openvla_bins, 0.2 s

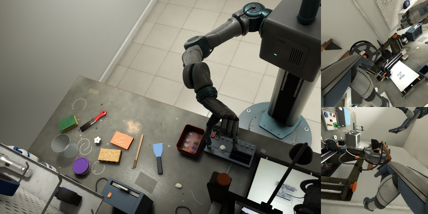R 179 106 808, -14 99 -1, 80 10 -59, 40, tips 15 7 122, 15 88 122, 6 36 87, -9 31 78, -18 32 71. L 503 -1 696, 21 48 85, 53 -79 32, 93, tips 15 10 122, 21 -103 119, 4 -105 123, -13 -106 119, -28 -102 98. Camera 2063, -21 -48 -85

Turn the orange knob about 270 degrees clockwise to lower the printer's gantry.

130 150 128 112 97 118 110 128 128 128 128 128 128 128 128 128 128 128 128 128 128 128 128 128 128 128 128 128 255 128 128 128 128 128 128 128 128 128 128 128 128 128 128 128
